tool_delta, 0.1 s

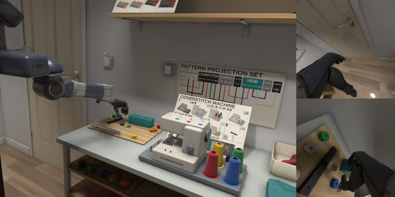R -134 525 1465, 46 83 -32, 58 0 82, 22, tips 16 22 107, 17 73 108, 6 44 74, -10 40 66, -22 39 60. L -714 328 1469, 0 100 0, 17 0 -98, 96, tips 15 12 123, 21 -106 124, 4 -106 125, -13 -107 122, -28 -104 102. Base. Camera 579, 2 25 97, 100 -6 0

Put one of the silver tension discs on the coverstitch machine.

R509500513500500500501t500500500i500500500m500500500r500500500l500500500 L500500500500500500500 B500500500
